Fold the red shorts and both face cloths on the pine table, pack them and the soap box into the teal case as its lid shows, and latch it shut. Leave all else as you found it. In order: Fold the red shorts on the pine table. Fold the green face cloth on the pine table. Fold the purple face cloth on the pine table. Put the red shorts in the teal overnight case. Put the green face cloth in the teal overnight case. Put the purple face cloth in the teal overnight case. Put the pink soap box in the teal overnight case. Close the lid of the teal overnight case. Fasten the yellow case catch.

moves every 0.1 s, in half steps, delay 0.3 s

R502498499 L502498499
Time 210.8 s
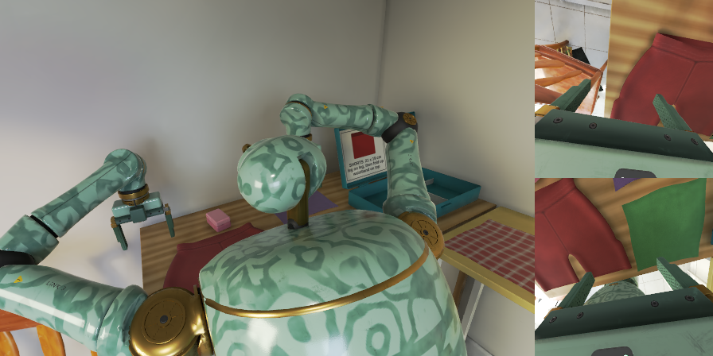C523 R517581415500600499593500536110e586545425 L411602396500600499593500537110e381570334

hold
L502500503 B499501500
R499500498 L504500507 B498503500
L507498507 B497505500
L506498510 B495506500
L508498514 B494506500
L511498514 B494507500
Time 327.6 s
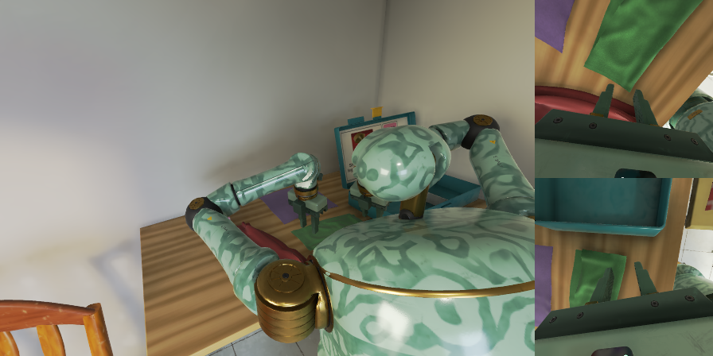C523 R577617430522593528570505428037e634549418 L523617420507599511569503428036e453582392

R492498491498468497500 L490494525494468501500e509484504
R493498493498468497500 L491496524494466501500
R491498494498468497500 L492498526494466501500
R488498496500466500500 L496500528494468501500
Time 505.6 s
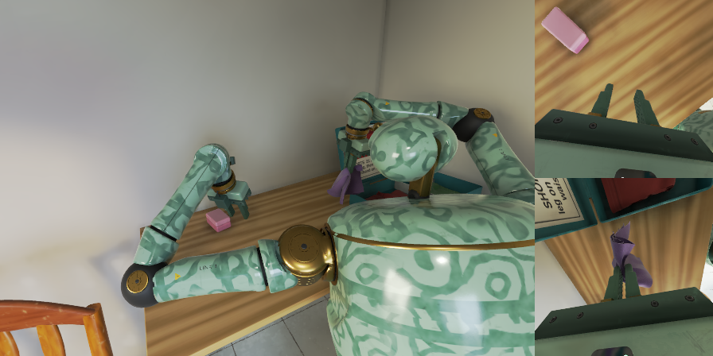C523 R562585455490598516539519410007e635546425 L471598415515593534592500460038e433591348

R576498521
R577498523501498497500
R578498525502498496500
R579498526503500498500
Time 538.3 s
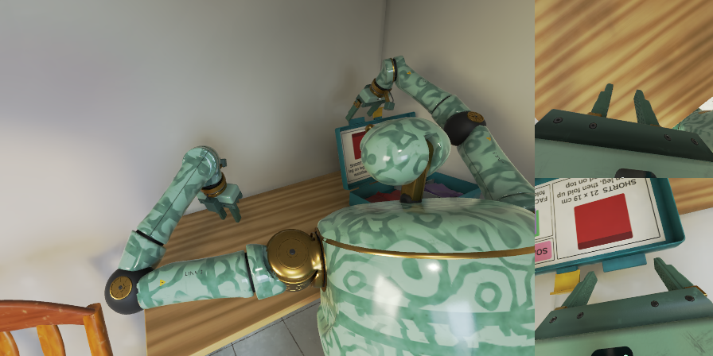C523 R587551509471577557411500455101e628547422 L466598412515593534591500460038e427591344

R495512508
R497510507
hold
hold
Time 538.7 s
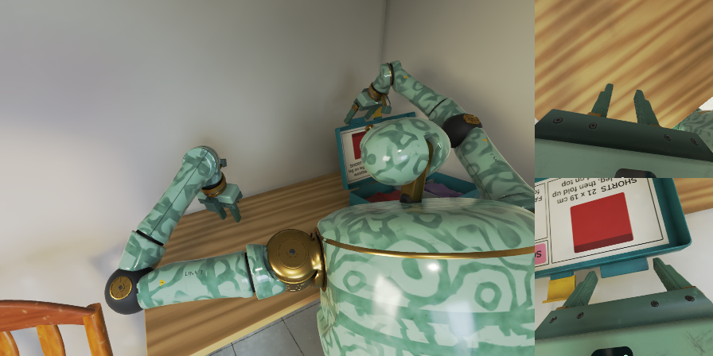C523 R586555511471577557411500455098e627549423 L466598412515593534591500460038e427591344

hold
R501498497500500500495
hold
R500498500500500500495
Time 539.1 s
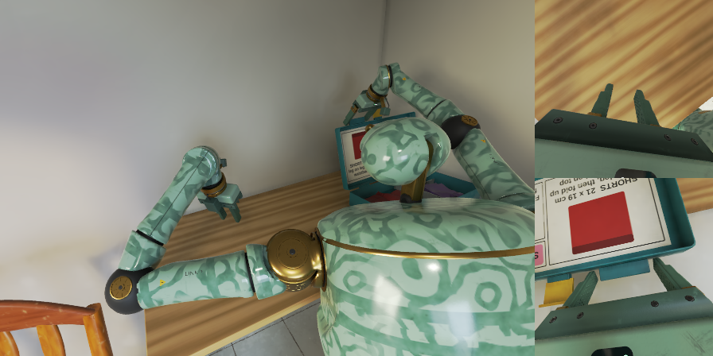C523 R585556512471577557411500455098e626550423 L466598412515593534591500460038e427591344

hold
R499498498500500500495
hold
R502498499502500499495
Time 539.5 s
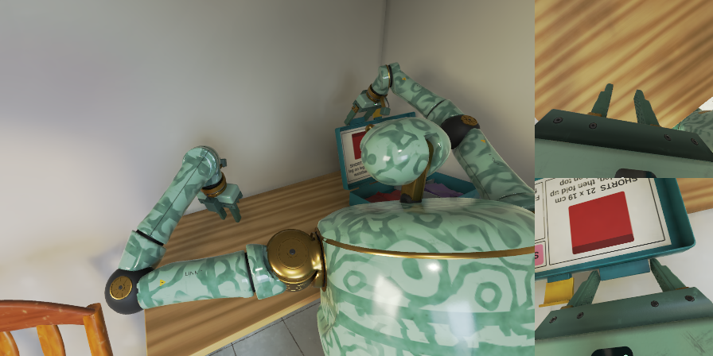C523 R585556512471577557411500455088e626550423 L466598412515593534591500460038e427591344

R502500499
R502500499500500500495
hold
hold
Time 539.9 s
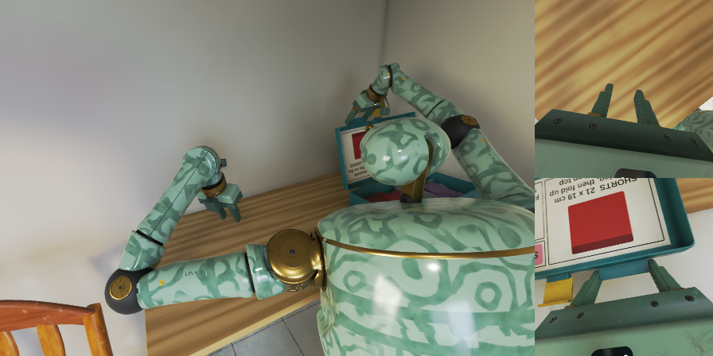C523 R585556512471577557411500455080e626550423 L466598412515593534591500460038e427591344

hold
R504496491
R508494483
R513492471499500498500
R519490462496498498500
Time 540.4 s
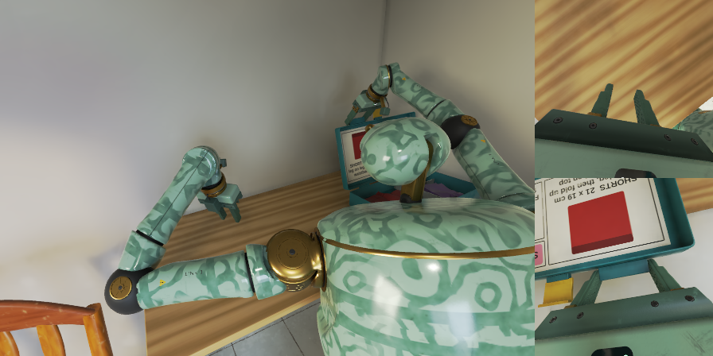C523 R585556512471577557411500455080e626550423 L466598412515593534591500460038e427591344

R522490456493498497500
R525490452495498496504
R526492447495496496500
R530494442495496496500
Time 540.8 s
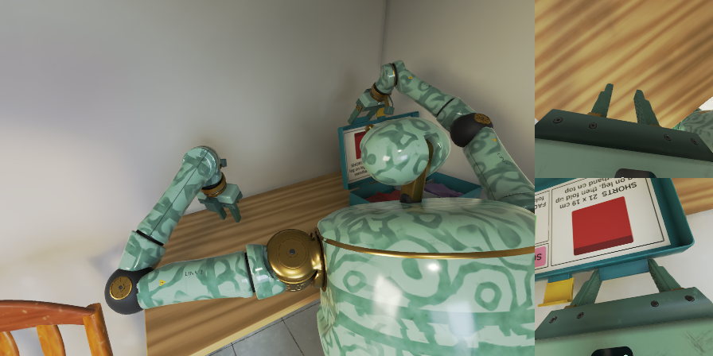C523 R587554508472577558410500457080e635549422 L466598412515593534591500460038e427591344

R531498439494496494500
R531500439494496494500
R530504442494496494500
R530506442494496494500
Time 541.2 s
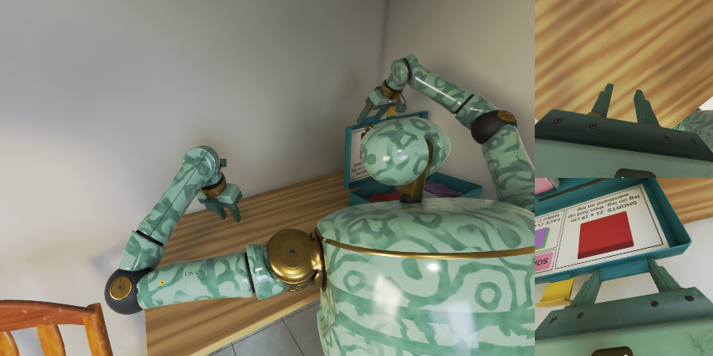C523 R593553496473579555410499457080e647547418 L466598412515593534591500460038e427591344

R530510442494498494500
R528514443494498494500
R528516443
R529520444494498494500
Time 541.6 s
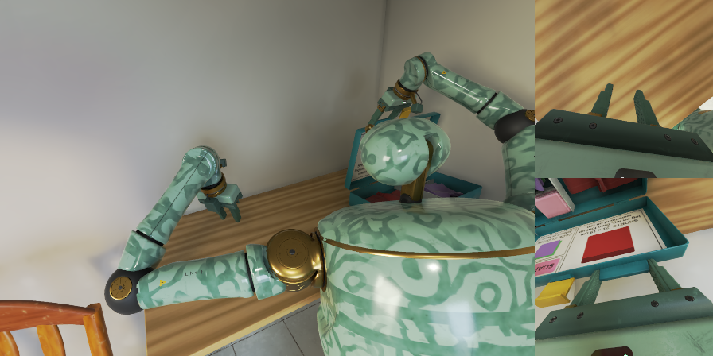C523 R599553483474582551410499456080e658547413 L466598412515593534591500460038e427591344

R528522446494496494500
R527524448494496494500
R525526452494498494500
R522526456
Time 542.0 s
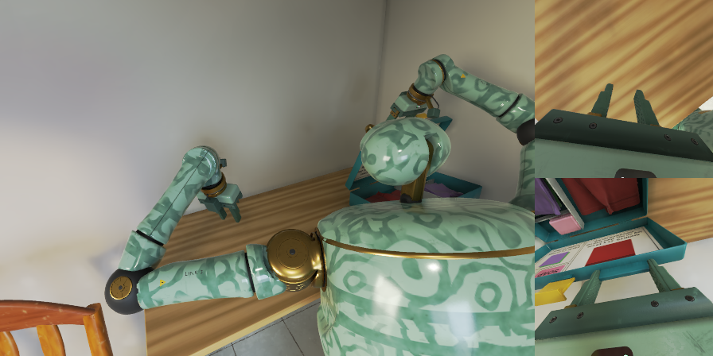C523 R605557471475584548410499457080e668549408 L466598412515593534591500460038e427591344

R517522463495500496500
R514518473
R508508486
hold
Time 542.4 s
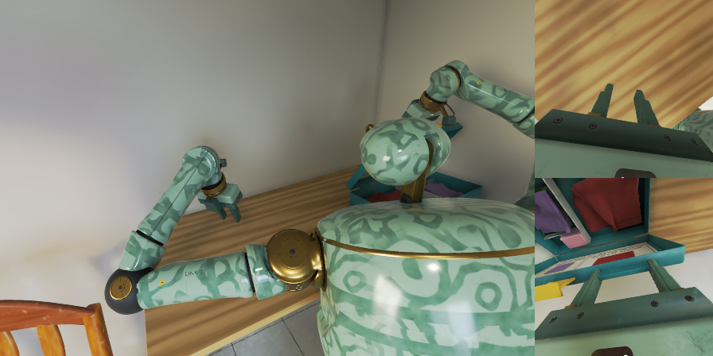C523 R610562462477586546410499456080e676552403 L466598412515593534591500460038e427591344

hold
R504506488498500497500
R510516478
R514526470498498497500
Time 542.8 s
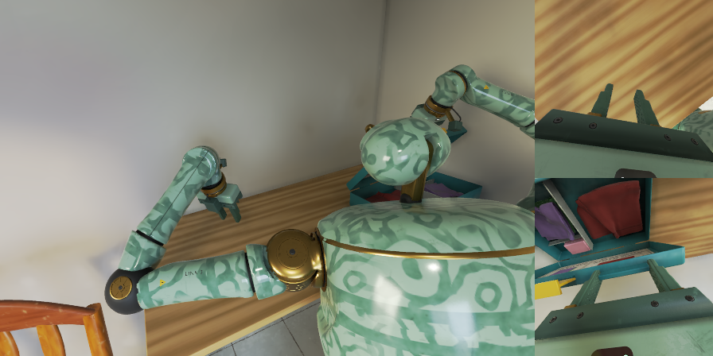C523 R612566458477587544410499456080e679553401 L466598412515593534591500460038e427591344

R517532463495498496500
R518540461494500494500
R520544460494500494500
R519550462492500495500
